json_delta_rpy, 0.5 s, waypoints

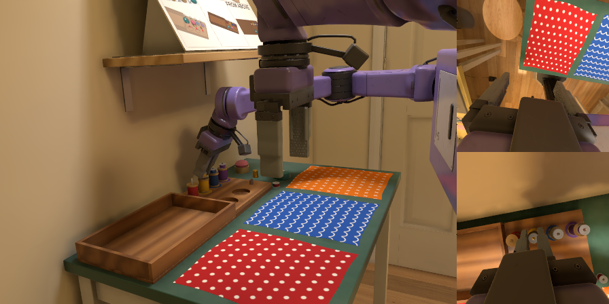R 668 -134 80, 49 -9 -87, -17 -99 1, 20. L 360 250 232, 0 0 -100, -17 -99 0, 94. Base. Camera 252 758 373, 34 -91 -24, -94 -34 -5

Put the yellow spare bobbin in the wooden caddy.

{"right": {"position": {"x": 0.1, "y": 0.0, "z": -3.5}, "rotation": {"roll": 0.2, "pitch": 0.0, "yaw": 0.2}, "grip": 0.18}, "left": {"position": {"x": 0.4, "y": -0.7, "z": 0.2}}, "base": {"forward": 0.2, "left": 0.0, "turn_left": 0.0}}
